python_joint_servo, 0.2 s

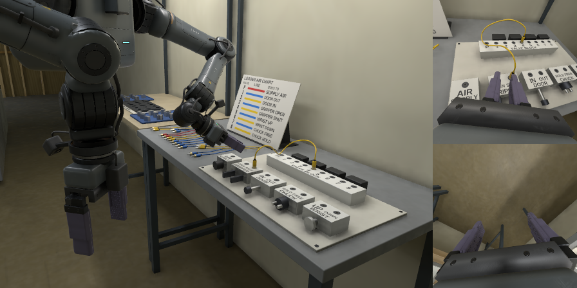R joints -35 97 9 136 -67 -14 136, 261 -384 158, 0 0 -100, 0 100 0, 94. L joints 64 45 -120 127 -21 -101 -32, 388 230 119, 77 34 -54, 41 -91 0, 22. Torso joints 574. Base. Camera 549 -805 456, -21 93 -30, 97 23 1
right.servo_j([-0.606, 1.691, 0.149, 2.376, -1.169, -0.253, 2.370])
right.gripper.move(0.094)
left.servo_j([1.124, 0.791, -2.097, 2.215, -0.365, -1.770, -0.564])
left.gripper.move(0.022)
torso.move(0.574)
base.move(0.000, 0.000, 0.000)

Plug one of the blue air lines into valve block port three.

right.servo_j([-0.606, 1.692, 0.149, 2.376, -1.170, -0.253, 2.371])
left.servo_j([1.152, 1.009, -2.036, 2.342, -0.360, -1.654, -0.672])
